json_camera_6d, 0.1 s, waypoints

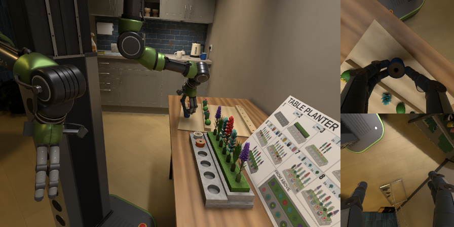R -302 152 442, -15 99 5, 63 14 -76, 126, tips 0 -75 146, 12 74 147, -12 74 147. L 94 -16 1025, -6 92 40, -53 -37 76, 29, tips 0 23 145, 12 -24 147, -12 -23 146. Base. Camera 453, 6 -92 -40
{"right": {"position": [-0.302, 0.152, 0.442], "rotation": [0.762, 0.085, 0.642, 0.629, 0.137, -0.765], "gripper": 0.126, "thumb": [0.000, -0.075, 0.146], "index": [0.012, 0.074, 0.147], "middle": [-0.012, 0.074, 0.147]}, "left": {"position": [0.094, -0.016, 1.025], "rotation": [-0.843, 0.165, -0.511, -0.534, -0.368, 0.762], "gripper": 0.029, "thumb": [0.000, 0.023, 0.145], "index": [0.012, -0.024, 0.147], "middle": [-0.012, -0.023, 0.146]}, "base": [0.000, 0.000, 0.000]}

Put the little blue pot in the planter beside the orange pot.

{"right": {"position": [-0.302, 0.152, 0.442], "rotation": [0.766, 0.083, 0.638, 0.625, 0.137, -0.769], "gripper": 0.126, "thumb": [0.000, -0.075, 0.146], "index": [0.012, 0.074, 0.147], "middle": [-0.012, 0.074, 0.147]}, "left": {"position": [0.094, -0.024, 1.022], "rotation": [-0.844, 0.158, -0.512, -0.532, -0.362, 0.766], "gripper": 0.014, "thumb": [0.000, 0.009, 0.140], "index": [0.012, -0.011, 0.143], "middle": [-0.012, -0.012, 0.143]}, "base": [0.000, 0.000, 0.000]}
